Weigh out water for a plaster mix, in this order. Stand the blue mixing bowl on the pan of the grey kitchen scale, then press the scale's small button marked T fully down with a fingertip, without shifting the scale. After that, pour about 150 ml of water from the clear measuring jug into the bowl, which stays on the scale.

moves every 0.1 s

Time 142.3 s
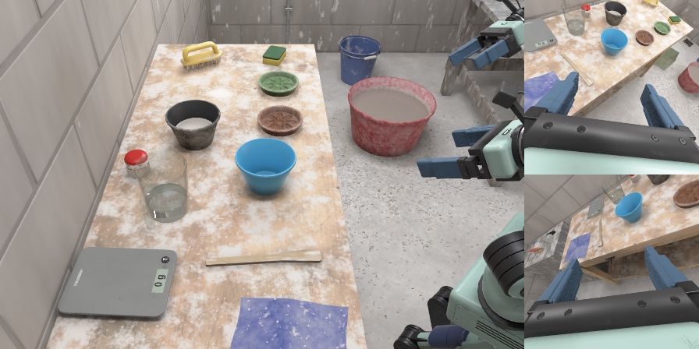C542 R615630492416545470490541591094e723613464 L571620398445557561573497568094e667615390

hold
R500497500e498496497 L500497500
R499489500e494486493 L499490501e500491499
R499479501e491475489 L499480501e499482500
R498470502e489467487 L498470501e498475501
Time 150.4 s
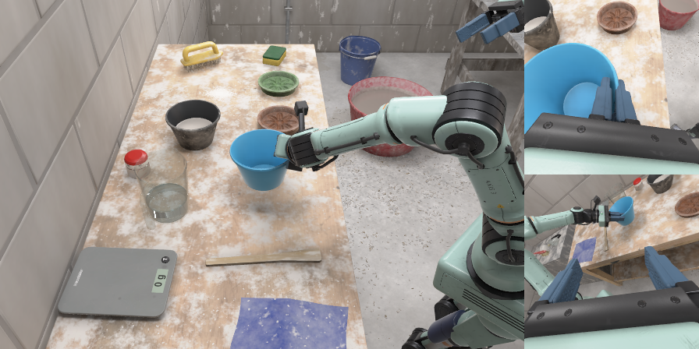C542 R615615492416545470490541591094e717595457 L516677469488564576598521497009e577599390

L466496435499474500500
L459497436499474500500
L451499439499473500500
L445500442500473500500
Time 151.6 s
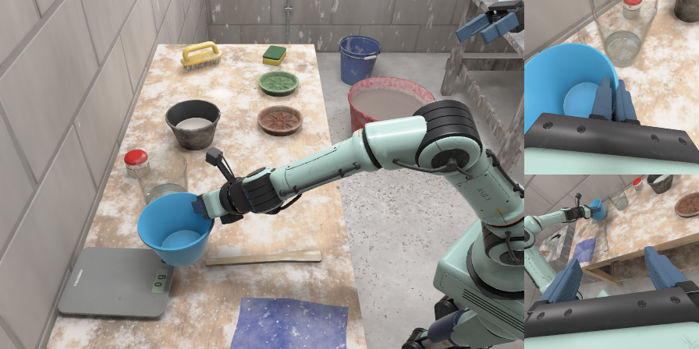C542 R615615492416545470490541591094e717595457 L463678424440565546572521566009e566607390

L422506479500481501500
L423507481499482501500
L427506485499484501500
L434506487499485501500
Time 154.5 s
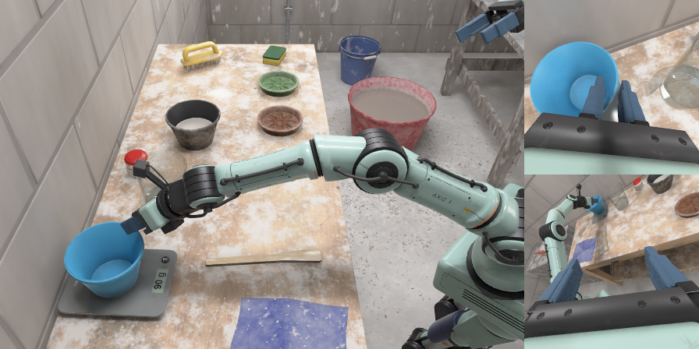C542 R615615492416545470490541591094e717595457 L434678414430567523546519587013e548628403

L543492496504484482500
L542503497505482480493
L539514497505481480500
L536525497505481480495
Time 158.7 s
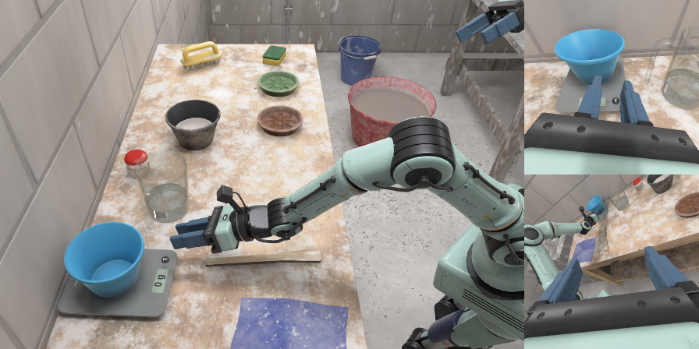C542 R615615492416545470490541591094e717595457 L455685411404527507513520597030e559614389

L496501529510507523500
L492508538514509517500
L488514542516510509500
L487515538515510503500
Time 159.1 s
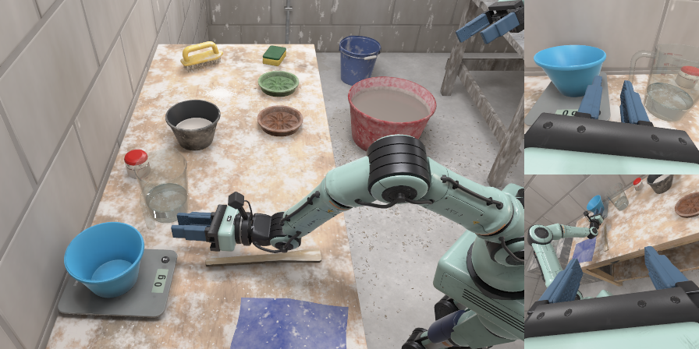C542 R615615492416545470490541591094e717595457 L453686420402507516517511598030e552623389

L489513530512508499500e486523497
L493509519e491515494
L496505510504503499500e495509494
hold
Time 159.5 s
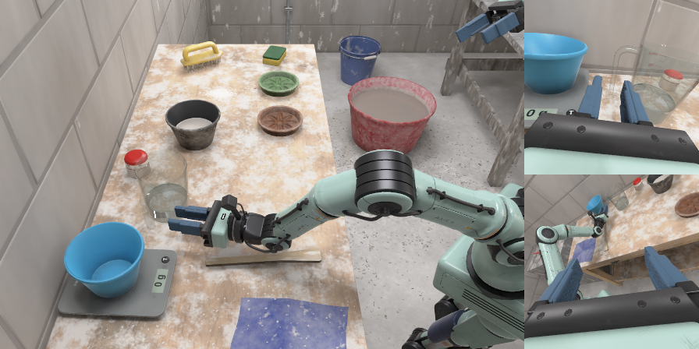C542 R615615492416545470490541591094e717595457 L451689428403505524524501597030e548628389

hold
hold
hold
L493501502e498505498
L485502504e494512496
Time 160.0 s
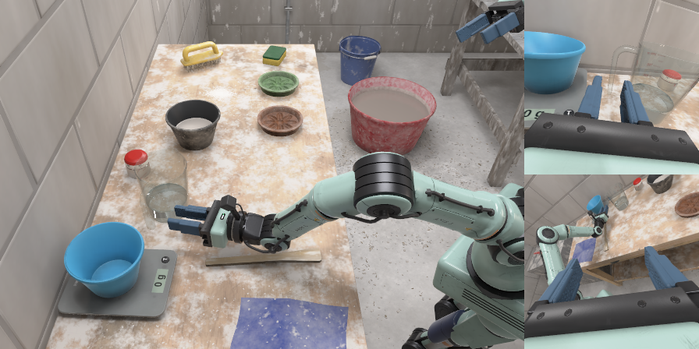C542 R615615492416545470490541591094e717595457 L450689428403505524524500597030e548629388

L473503508e490522493
L465502509e488528496
L462503509e487529501
L463502509e488529503
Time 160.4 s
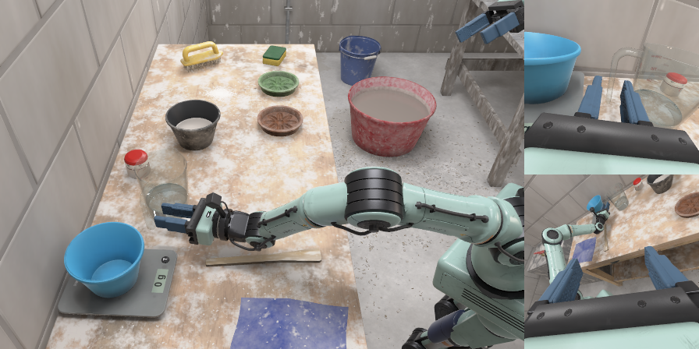C542 R615615492416545470490541591094e717595457 L441690431403505524524500597030e545636387

L470501507e490525503
L476501506e493521501
Le496514500
hold
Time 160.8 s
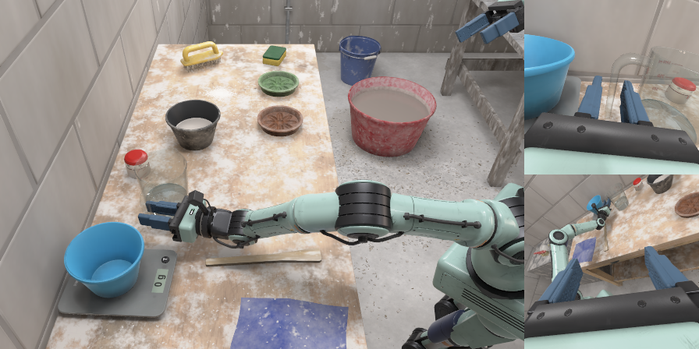C542 R615615492416545470490541591094e717595457 L433691433403505524524500597030e542643388

L497500500
L499499500500500500470
hold
hold
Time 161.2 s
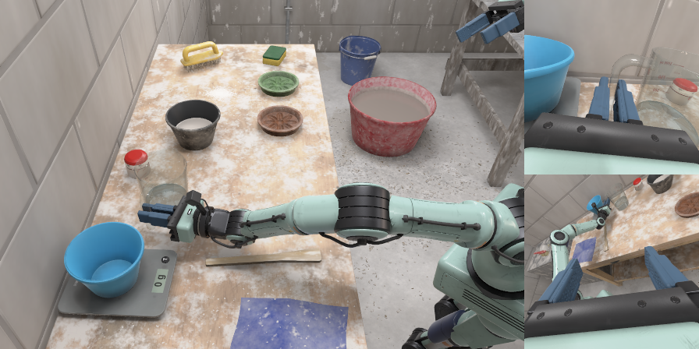C542 R615615492416545470490541591094e717595457 L432690433403505524524500597010e542644388

hold
hold
hold
hold
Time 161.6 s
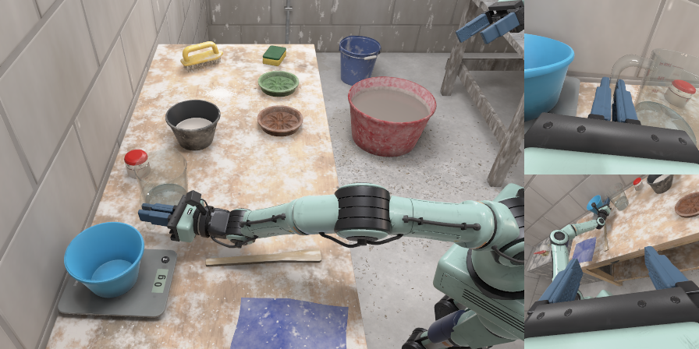C542 R615615492416545470490541591094e717595457 L433690433403505524524498597010e542644388

L500496500
L500490500
L499479500
L499469499
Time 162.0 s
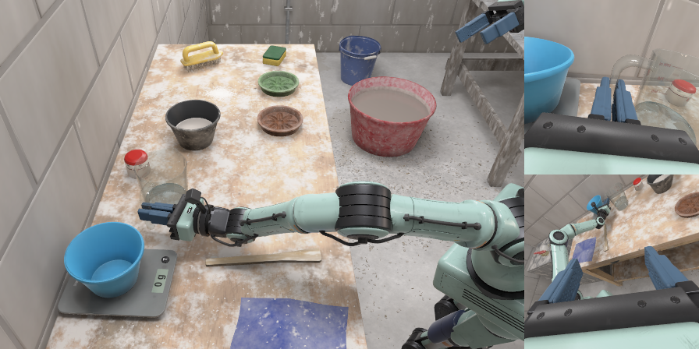C542 R614615492416545470490541591094e717595457 L433689433403506524524501597009e542642388

L499465500
L500466501
L501477501
L501486501503500500500
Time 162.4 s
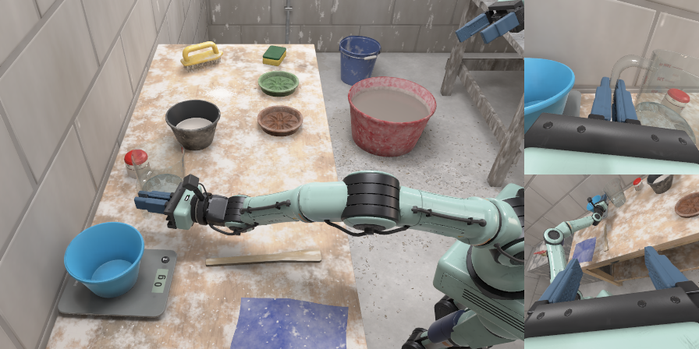C542 R615615492416545470490541591094e717595457 L432680433403506524525502597009e545637388

hold
hold
hold
hold
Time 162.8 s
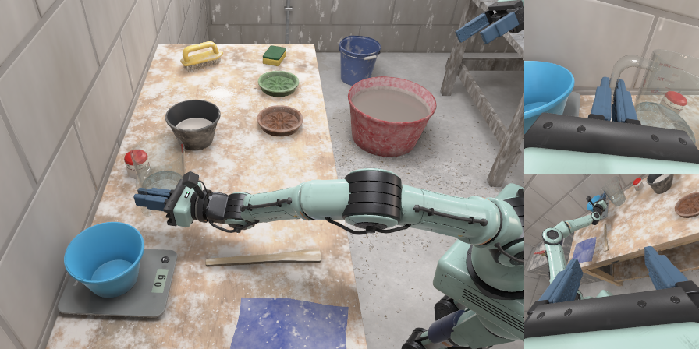C542 R614615492416545470490541591094e717595457 L432678433403506524525500597009e545636388

hold
hold
L506497495502497500500
L512495489502495500500
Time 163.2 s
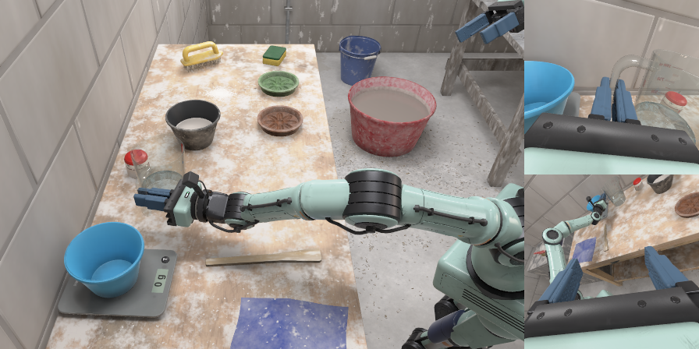C542 R614615492416545470490541591094e717595457 L433678433403505524524500597009e545636387

L523492480502491500500
L533489472501488499500
L543486462501483499500
L552484455501480499500
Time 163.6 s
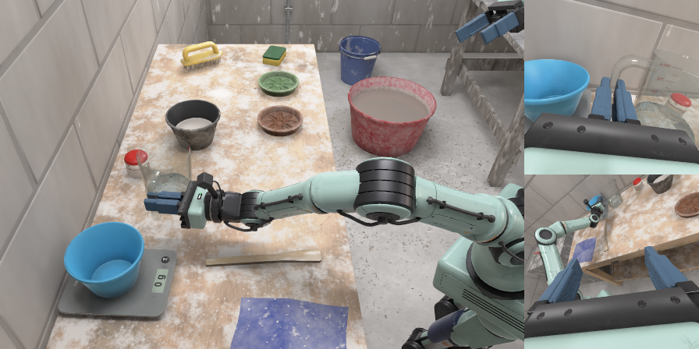C542 R614615492416545470490541591094e717595457 L441676426401506514514500599009e549627386

L556483448501477499500
L558483443500475499500
L555483440499473499500
L552484438498472499500
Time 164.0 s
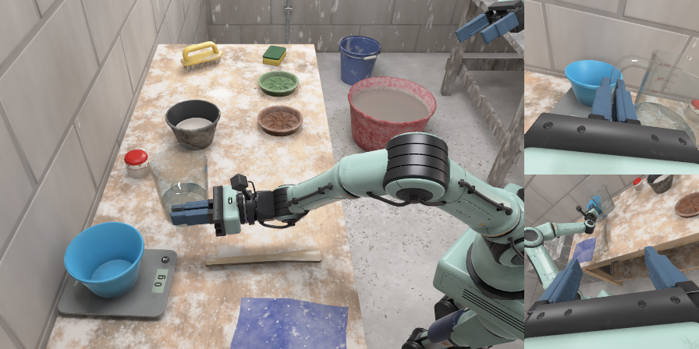C542 R614615492416545470490541591094e717595457 L457671410401507490490501599009e559615384

L545485438497472499500
L539487438497473498500
L529489439496473497500
L520491440495473496500
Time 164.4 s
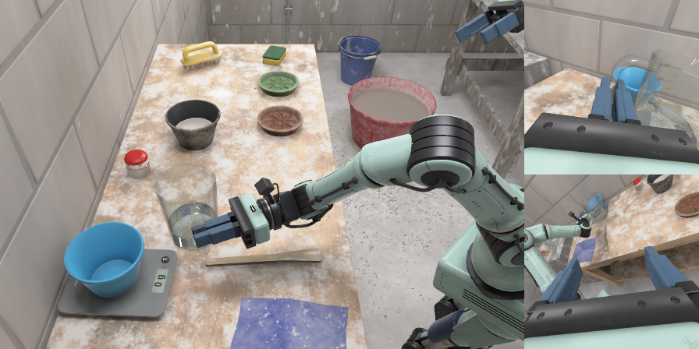C542 R615615492416545470490541591094e717595457 L469667392408508463463506593009e566608384

L509494441493474496500
L500496443492475495500
L493497445491476494500
L488496448490477493500
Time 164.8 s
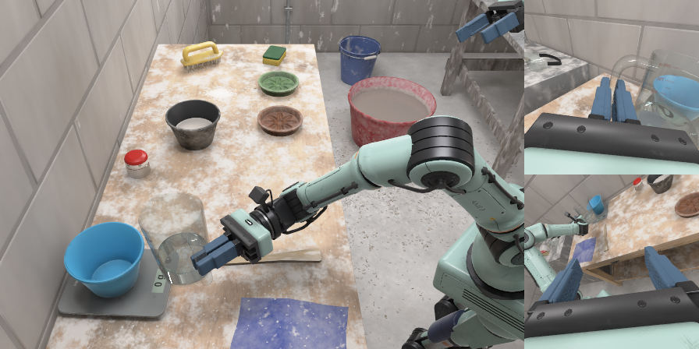C542 R615615492416545470490541591094e717595457 L470666374422508439440517578009e564609384

L486492454489479492500
L484488462487482490500
L482480479486487487500
L481474494485493484500
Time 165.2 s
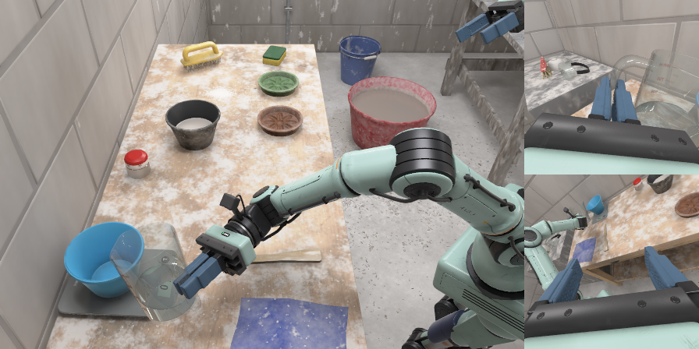C542 R614615492416545470490541591094e717595457 L466663362437506423428533561009e559615384

L479470508484497482500
L479470514484500481500
L479472517484500481500
L479475517485501482500
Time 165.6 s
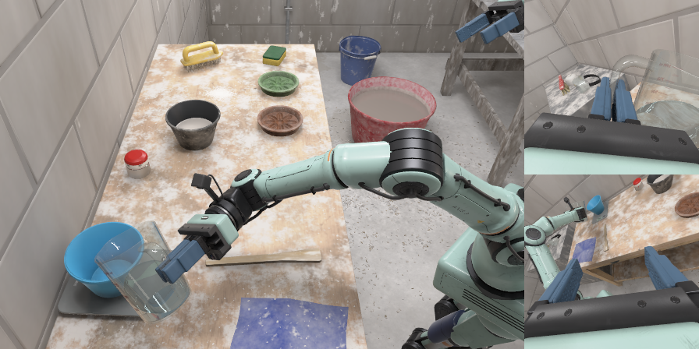C542 R615615492416545470490541591094e717595457 L459655364440505420436557551009e556617388

L481479515487501484500
L484483513490501487500
L489488510493501491500
L493491507495500494500
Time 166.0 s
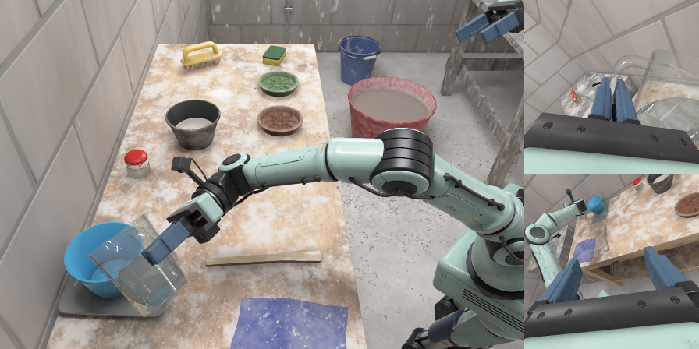C542 R614615492416545470490541591094e717595457 L454649369441505420447573544009e554619391

hold
L498497502
hold
hold
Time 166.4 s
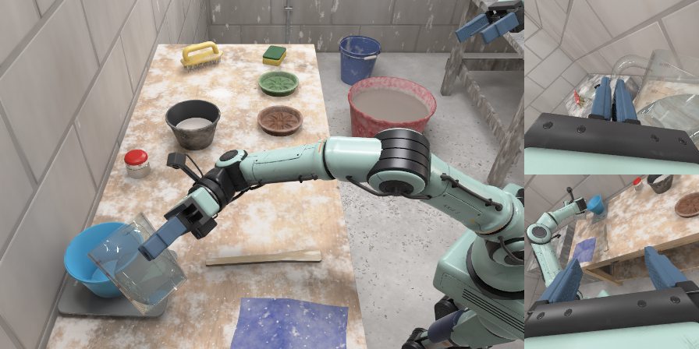C542 R614615492416545470490541591094e717595457 L453648369441504419449575542009e554620392

L500499500499500501500
hold
hold
hold
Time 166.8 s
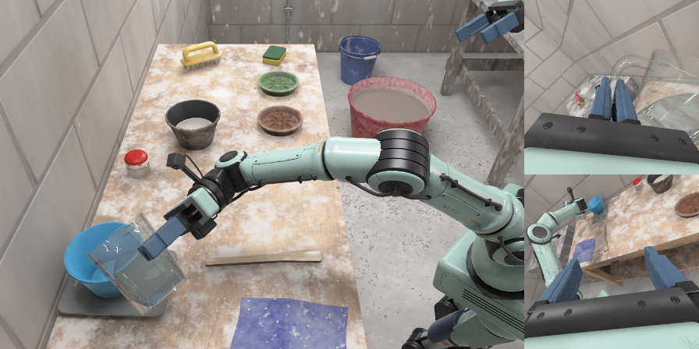C542 R614615492416545470490541591094e717595457 L453648369441503419449575541009e553620392

hold
hold
L501499500500500501500
hold
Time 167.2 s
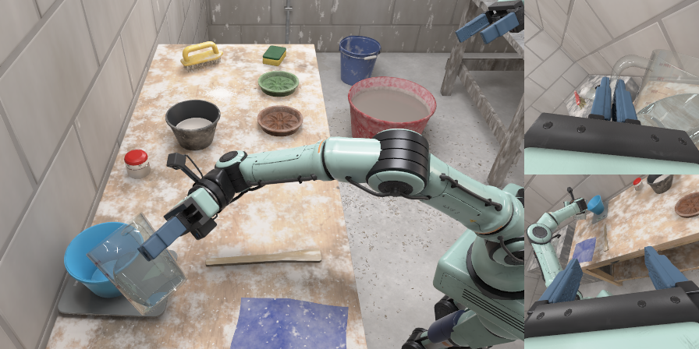C542 R614615492416545470490541591094e717595457 L453648369441503419449575541009e553620392

L500498500
L498496502499500499500
L494494504497501497500
L492493507496501494500
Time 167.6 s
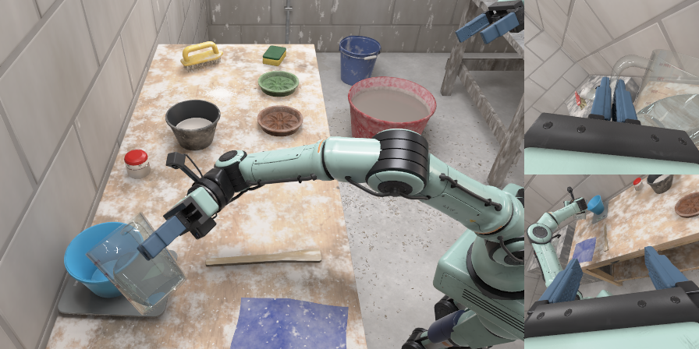C542 R615615492416545470490541591094e717595457 L452648370441503419450576540009e553620392

L491492507495501493500
L492492507495500493500
L493493506495500494500
L493494506495500494500
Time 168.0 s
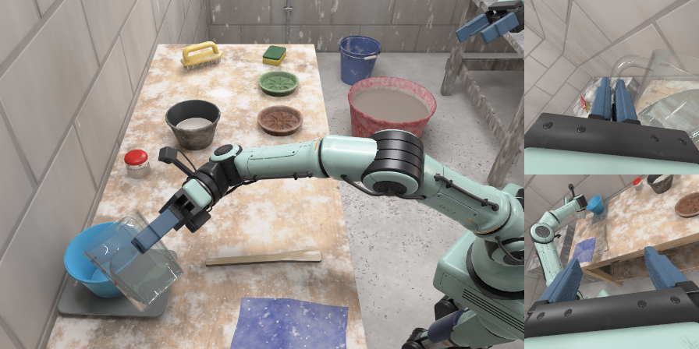C542 R614615492416545470490541591094e717595457 L450646372441503420456582536009e552622394

L494494505495501495500
L494494505495501495500
L494495505495501495500
L495495505496500495500
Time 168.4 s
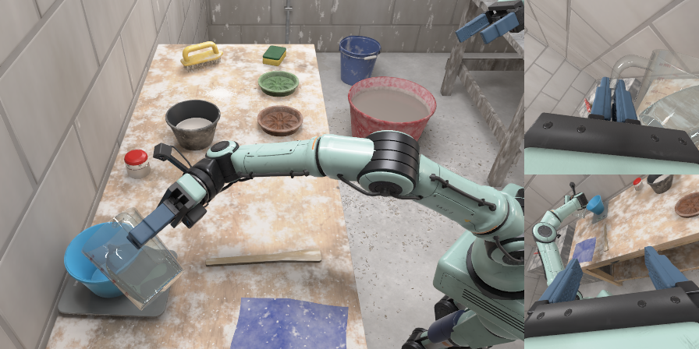C542 R614615492416545470490541591094e717595457 L448644373440503420461586532009e551624395

L495495505496500495500
L495495504496500496500
L495496504496500496500
L496497504497500497500
